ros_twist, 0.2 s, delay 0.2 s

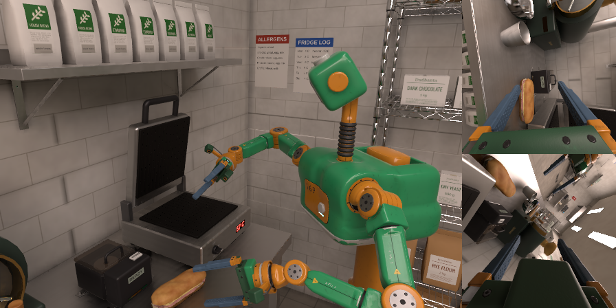R 423 -183 278, 67 71 -20, -33 53 78, 80. L 472 107 149, 83 -46 -33, 24 -24 94, 80. Camera 583 780 687, -24 -92 -29, -97 25 0

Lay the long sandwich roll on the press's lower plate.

right_twist: {linear: {x: 0.069, y: 0.056, z: -0.085}, angular: {x: 0.66, y: 0.62, z: -0.71}}
right_gripper: {position: 0.080}
left_twist: {linear: {x: 0.005, y: 0.009, z: 0.008}, angular: {x: 0.00, y: 0.00, z: 0.00}}
left_gripper: {position: 0.080}
